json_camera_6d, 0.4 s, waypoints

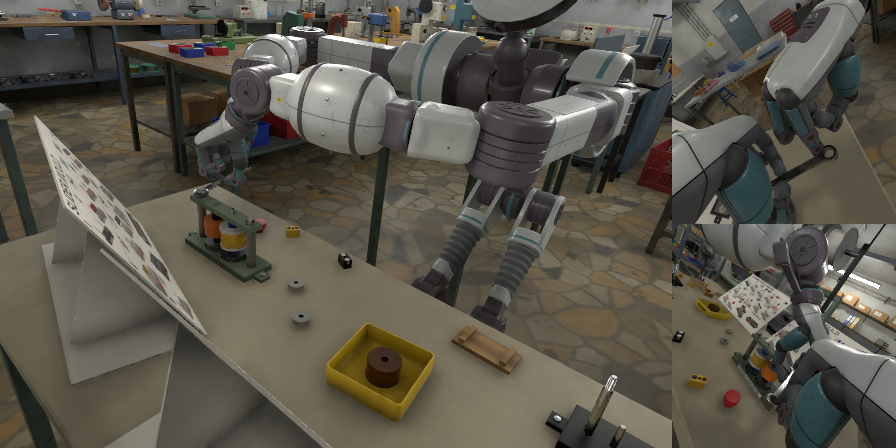R -229 -133 1053, -11 98 15, -14 13 -98, 0, tips 30 55 100, 26 61 154, 8 55 93. L -246 -85 994, -5 89 46, 92 22 -34, 0, tips 25 -43 133, 28 -71 134, 8 -56 78. Base. Camera 514, 7 -88 -47
{"right": {"position": [-0.229, -0.133, 1.053], "rotation": [0.984, 0.133, -0.121, -0.139, 0.132, -0.981], "gripper": 0.000, "thumb": [0.030, 0.055, 0.100], "index": [0.026, 0.061, 0.154], "middle": [0.008, 0.055, 0.093]}, "left": {"position": [-0.246, -0.085, 0.994], "rotation": [0.401, -0.408, 0.820, 0.915, 0.223, -0.336], "gripper": 0.000, "thumb": [0.025, -0.043, 0.133], "index": [0.028, -0.071, 0.134], "middle": [0.008, -0.056, 0.078]}, "base": [0.000, 0.000, 0.000]}

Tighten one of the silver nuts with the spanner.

{"right": {"position": [-0.196, -0.123, 1.040], "rotation": [0.938, 0.211, -0.276, -0.302, 0.099, -0.948], "gripper": 0.000, "thumb": [0.030, 0.055, 0.099], "index": [0.027, 0.055, 0.152], "middle": [0.008, 0.054, 0.094]}, "left": {"position": [-0.233, -0.079, 0.986], "rotation": [0.614, -0.338, 0.714, 0.788, 0.315, -0.529], "gripper": 0.000, "thumb": [0.026, -0.053, 0.128], "index": [0.029, -0.064, 0.131], "middle": [0.009, -0.056, 0.078]}, "base": [0.000, 0.000, 0.000]}
